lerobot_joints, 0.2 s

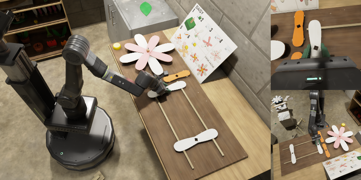R joints 2 26 97 -130 -27 -70, 636 104 855, 59 33 -73, 49 -87 0, 35. Torso joints 225. Base. Camera 541 -619 1873, -7 56 -83, 99 14 1
{"j1.pos": 1.6, "j2.pos": 25.5, "j3.pos": 97.4, "j4.pos": -130.3, "j5.pos": -27.3, "j6.pos": -69.9, "grip.pos": 31, "t1.pos": 225.2, "forward.pos": 0.0, "left.pos": 0.0, "turn_left.pos": 0.0}

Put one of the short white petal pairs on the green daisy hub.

{"j1.pos": 1.7, "j2.pos": 24.7, "j3.pos": 96.6, "j4.pos": -132.3, "j5.pos": -28.2, "j6.pos": -67.5, "grip.pos": 22, "t1.pos": 225.3, "forward.pos": -0.2, "left.pos": -0.1, "turn_left.pos": 0.0}
